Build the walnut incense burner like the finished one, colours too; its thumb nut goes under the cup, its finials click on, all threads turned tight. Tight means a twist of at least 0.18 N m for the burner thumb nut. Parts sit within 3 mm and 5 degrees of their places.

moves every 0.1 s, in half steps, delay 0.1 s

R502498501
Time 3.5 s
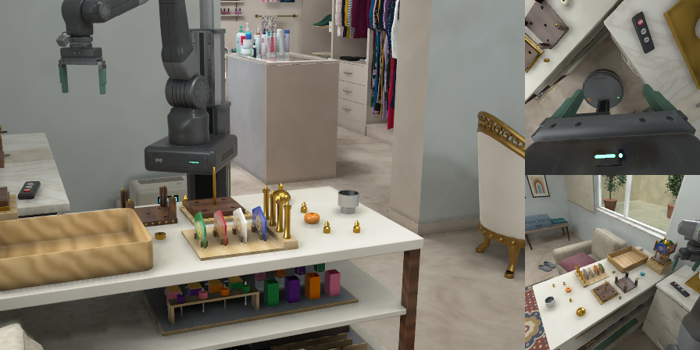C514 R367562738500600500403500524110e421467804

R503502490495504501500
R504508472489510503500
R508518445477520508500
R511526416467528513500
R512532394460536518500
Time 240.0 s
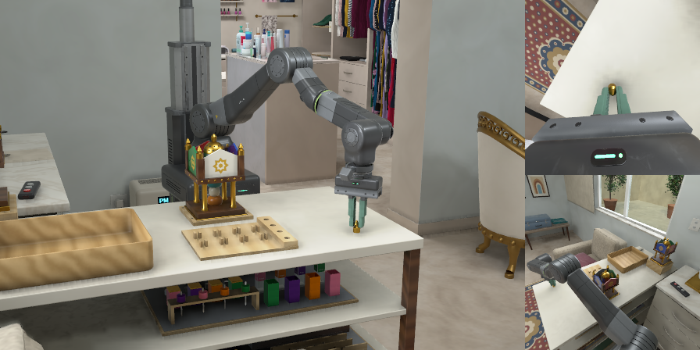C514 R557636651500600500409499542012e517540726

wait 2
R493482505
R481462512
R458444529
R437434542
R422426552
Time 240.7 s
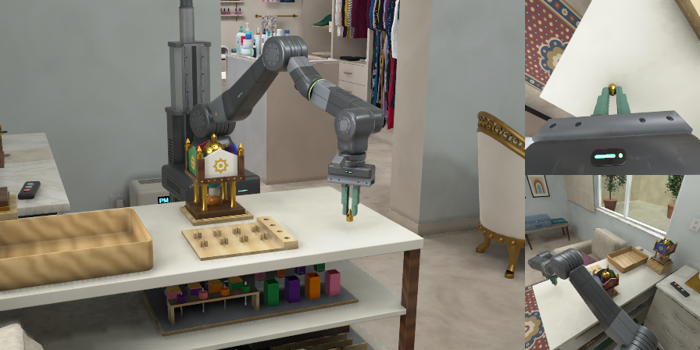C514 R551627656500600500409500542012e513533730

R414424559500500500500
R410426561
R409428563
R409430563
R406432564
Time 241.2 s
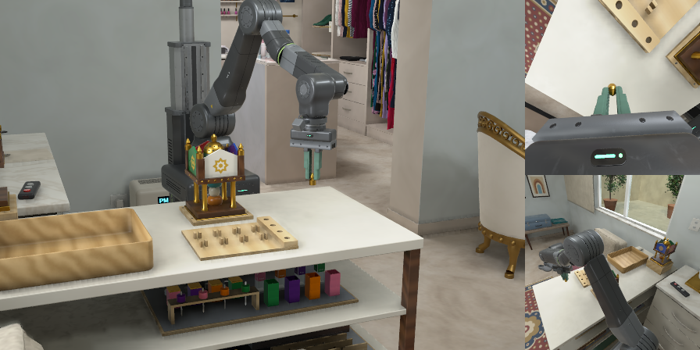C514 R528608671500600499409501542012e496508745

R404434563
R405436566
R405440566
R402442566
R401446568
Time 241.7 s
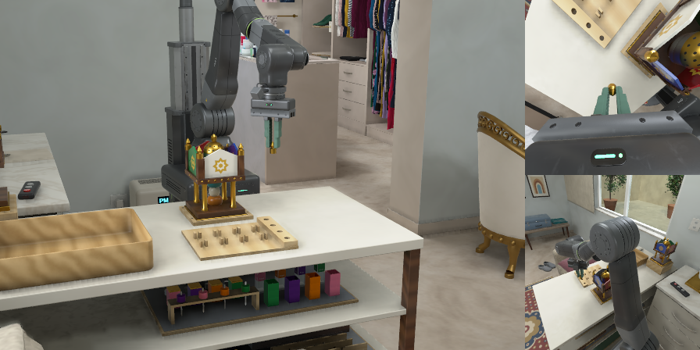C514 R502591689500600499409501542012e477492766

R400454570
R402468566
R410484561
R433506545
R459522527
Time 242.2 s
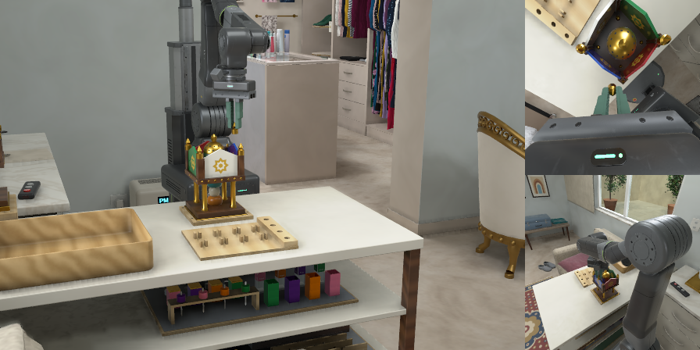C514 R477582706501600499409501542012e462485788

R481524512
R494516503
R500508500
R500502500
hold
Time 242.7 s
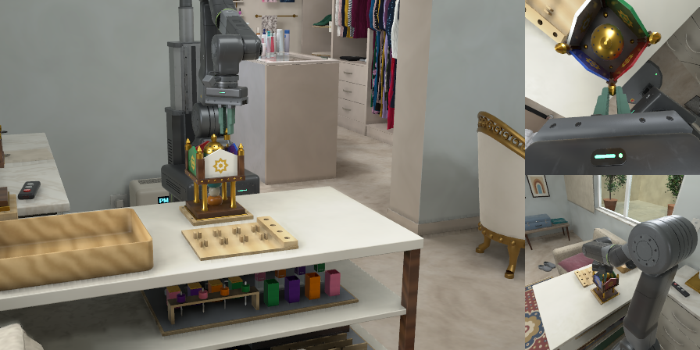C514 R473587709500600500409500542012e460485789

hold
hold
hold
R502500501
R503500499
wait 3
R501508503500498500500
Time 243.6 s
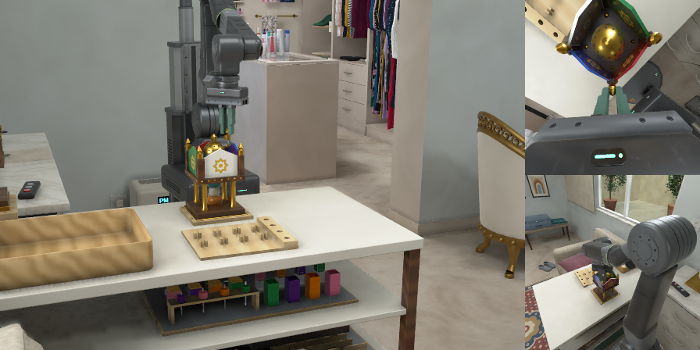C514 R473587708500600500409500542012e461485789

R501514503
R499516502
R499516502
R499514502
R500512500
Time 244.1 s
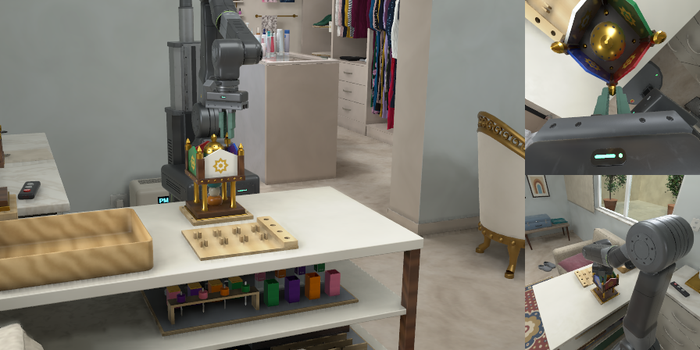C514 R473590709500600500409500541012e461485788

hold
hold
hold
R500510500
R499516502
R500522500
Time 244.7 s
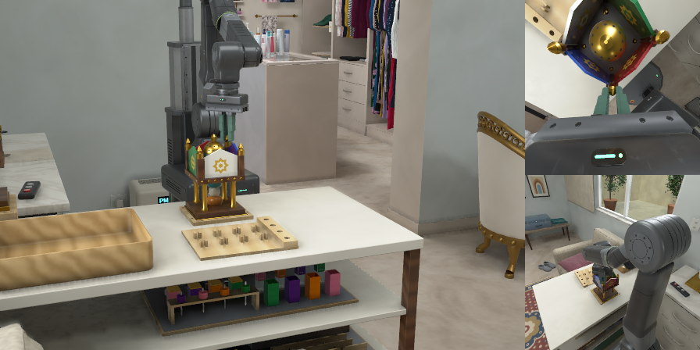C514 R473592709500600500409500541012e461485786

R499528502
R499528502
R499526502
R499516502
R499508502
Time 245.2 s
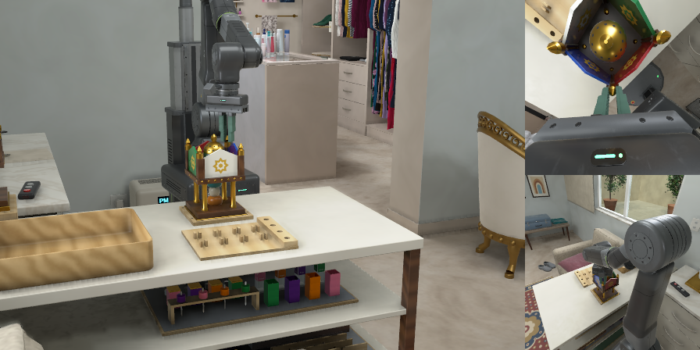C514 R473592708500600499409501541012e462485786

R499506502
R499504502
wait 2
R499500502
R499496502
hold
